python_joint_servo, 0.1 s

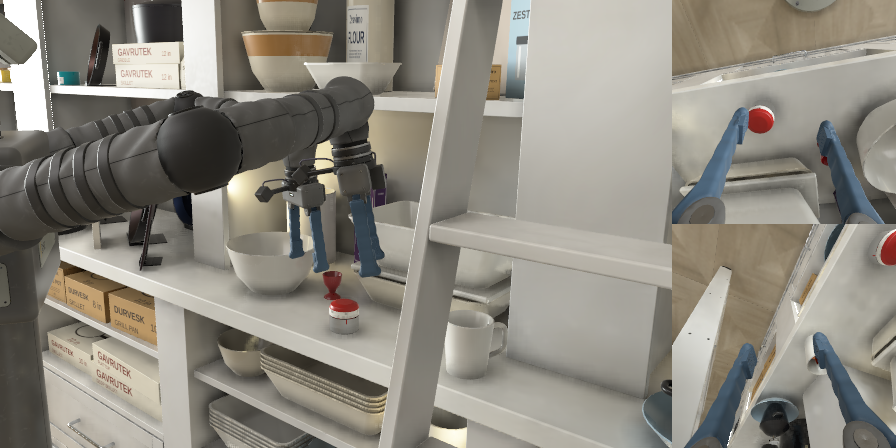R joints 111 35 -100 84 -120 111 -144, 627 -220 230, 17 -8 -98, 41 91 -1, 78. L joints 108 19 -106 84 -107 98 -134, 588 63 156, 9 3 -100, -24 97 1, 94. Camera 283 -1184 534, 27 93 -23, 96 -28 0
right.servo_j([1.933, 0.607, -1.745, 1.461, -2.092, 1.930, -2.520])
right.gripper.move(0.078)
left.servo_j([1.884, 0.330, -1.846, 1.463, -1.873, 1.713, -2.341])
left.gripper.move(0.094)

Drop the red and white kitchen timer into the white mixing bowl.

left.servo_j([1.793, 0.216, -1.865, 1.250, -1.893, 1.647, -2.390])
